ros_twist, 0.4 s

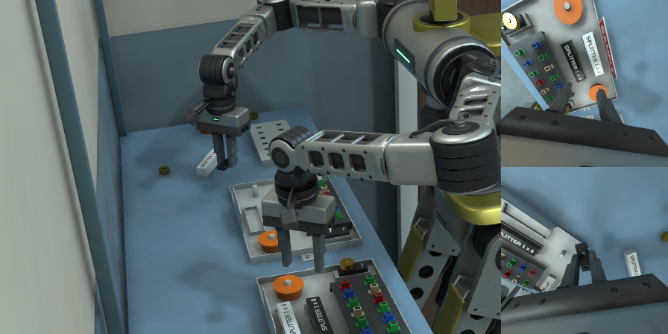R 450 -192 87, 1 0 -100, 76 -65 0, 19. L 382 276 112, 0 0 -100, 83 -55 0, 47. Base. Camera 579 1427 897, -10 -88 -46, -98 16 -10

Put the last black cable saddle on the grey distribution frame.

right_twist: {linear: {x: -0.265, y: 0.025, z: -0.004}, angular: {x: 0.00, y: 0.00, z: -1.53}}
right_gripper: {position: 0.013}
left_twist: {linear: {x: 0.000, y: 0.000, z: 0.000}, angular: {x: 0.00, y: 0.00, z: 0.00}}
left_gripper: {position: 0.047}
cmd_vel: {linear: {x: 0.000, y: 0.000}, angular: {z: 0.000}}
